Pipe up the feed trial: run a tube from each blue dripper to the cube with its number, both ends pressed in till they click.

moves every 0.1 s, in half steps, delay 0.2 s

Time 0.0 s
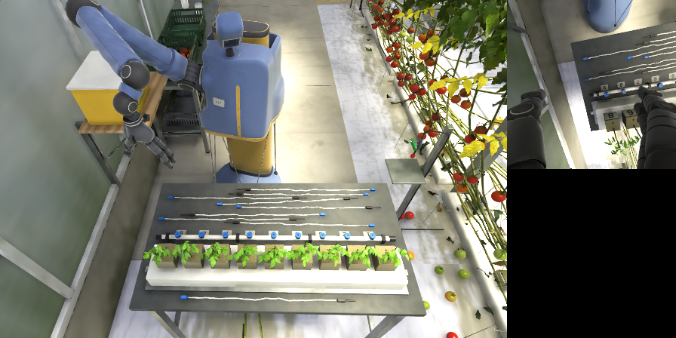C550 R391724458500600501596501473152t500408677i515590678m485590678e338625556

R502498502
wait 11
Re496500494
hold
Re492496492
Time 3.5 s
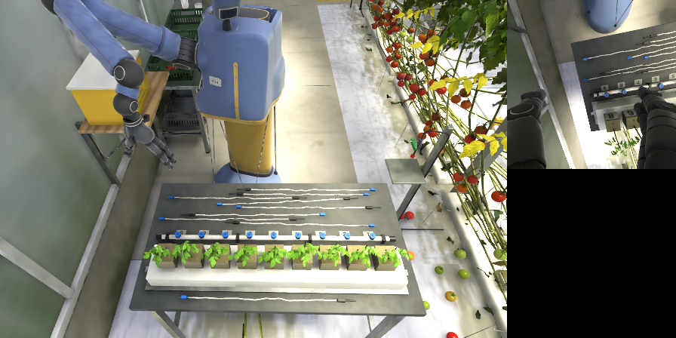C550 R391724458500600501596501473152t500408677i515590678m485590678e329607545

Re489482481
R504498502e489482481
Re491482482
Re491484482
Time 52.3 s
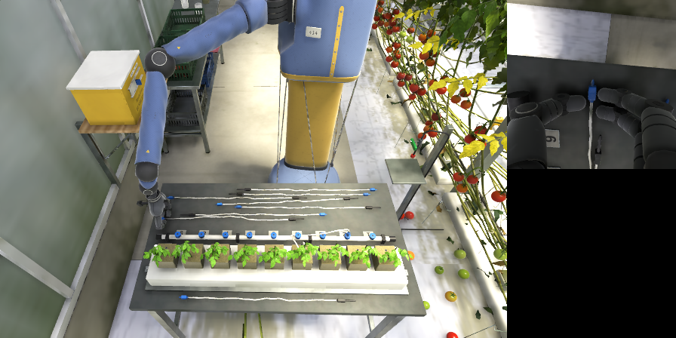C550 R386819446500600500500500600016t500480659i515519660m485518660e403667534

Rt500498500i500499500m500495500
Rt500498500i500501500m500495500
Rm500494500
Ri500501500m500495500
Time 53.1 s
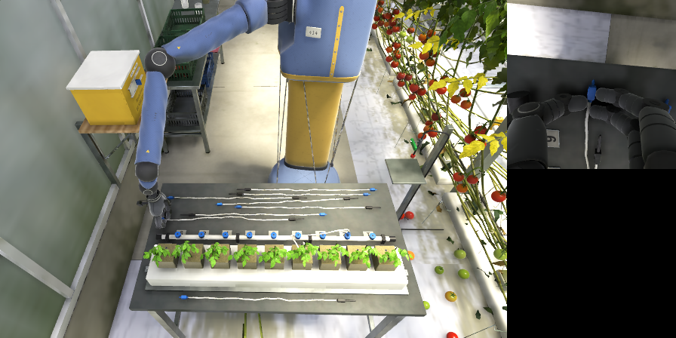C550 R386819446500600500500500600006t500482659i515515660m485507660e403667534

Rt500508496i500494497m500497497
Rt500505498i500496498m500498498
Rt500502500i500497500m500499500
hold
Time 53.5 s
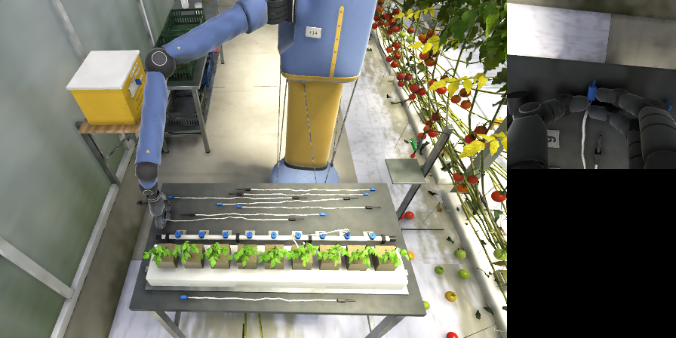C550 R386819446500600500500500600003t500485658i515515660m485506659e403667534

Rt500502499i500497499
R502496502t500503499m500498499
R502484502
R504468502
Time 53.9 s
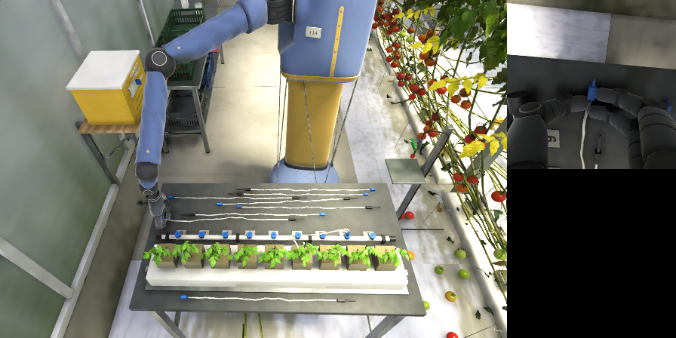C550 R386819446500600500500500600004t500484659i515515660m485506660e403667534

R504452500496502500500
R506448500494506502500
R506452502488516501500
R508458500480524501500
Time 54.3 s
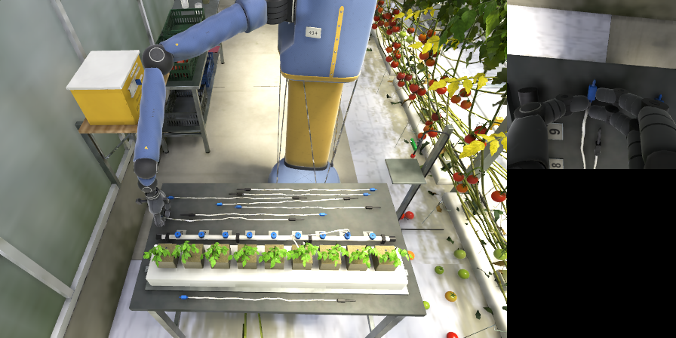C550 R386813445500600499500501600003t500485659i515515660m485506660e401664537

R506464504476526501500i500496499
R508468500476526499500
R510470498476526499500t500504498e473500559
R512472499476526497500t500503498e475502559
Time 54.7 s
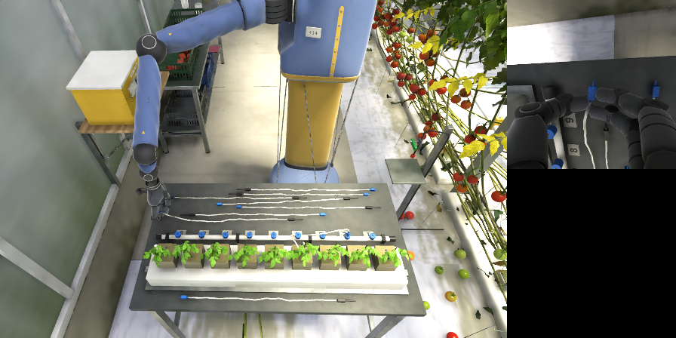C550 R387804445497599486516515598003t500485659i515515660m485506660e393660551

R512472499474526495500t500504498i500496498m500497499e477504559
R512470497474526495500
R512472497474524495500
R514476497474524493500t500505498i500495498m500497498
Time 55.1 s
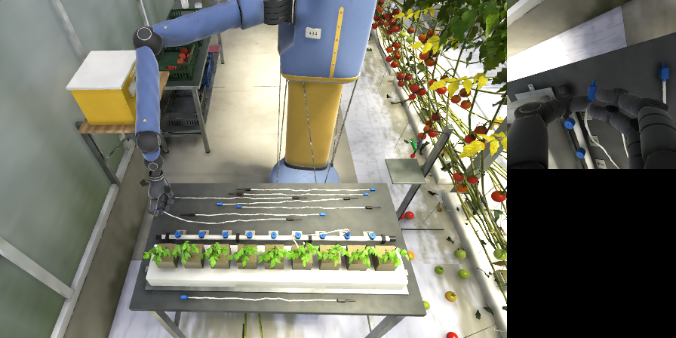C550 R389799444495595469536531588003t500485658i515515661m485506660e386659565

R516476495472524493500m500496498
R518478495472524491500
R518478493473522489500t500505497i500494497
R520480491473520489500t500506497
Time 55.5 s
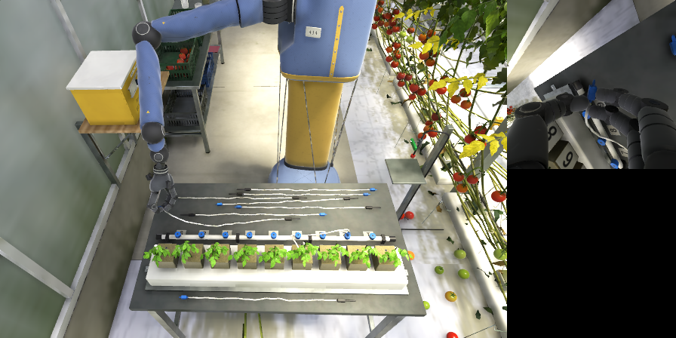C550 R392793442491587452553545572003t500485659i515515661m485506660e383660577

R520480491473520489500i500493497m500495498
R520482491473520487500m500495497
R521482489473520487500
R521484489473518487500
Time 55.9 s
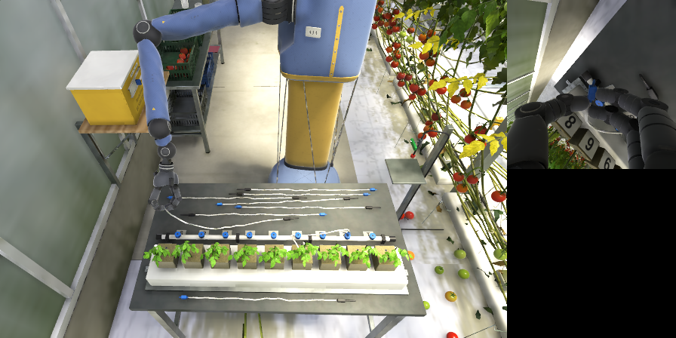C550 R395789439489577437568551552002t500485659i515515661m485505660e381662585

R521484489473516485500
R521484489471516485500
R521486487471516483500e504522492
R521490483471514483500
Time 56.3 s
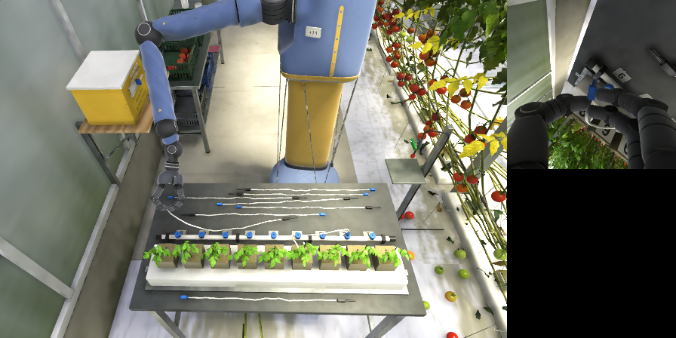C550 R400786436487565425580551531002t500485659i515514661m485505660e381666589

R519492479471514483500
R517498481471514483500
R515502479471512481500
R513506479471510481500
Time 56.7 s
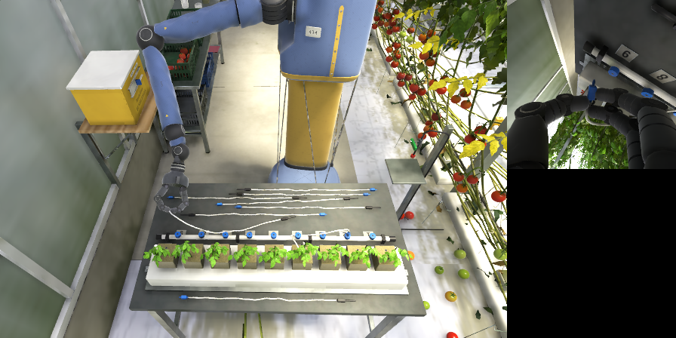C550 R403783432485550415590543510002t500485659i515514661m485505660e382670587

R509510478471508481500
R509514478471508481500
R507518478471508481500
R507522478471506481500
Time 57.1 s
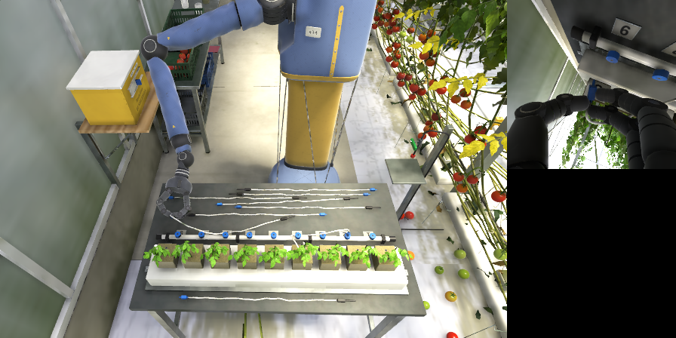C550 R406785426485534407596529495002t500485659i515514661m485505660e385680582

R505526478479504485500e530558459
R505530482486502491500e528548461
R503524486492502496500i500494497m500496498
R502520494t500504498i500496498m500498499
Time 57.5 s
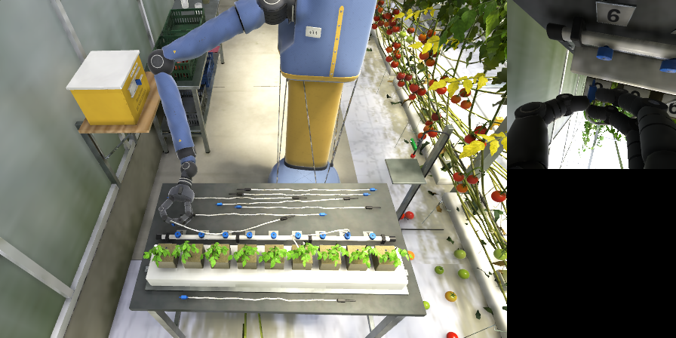C550 R406790421484518403598513486002t500485659i515514661m485505660e390692574

R504510500t500503498
R502500502
hold
hold
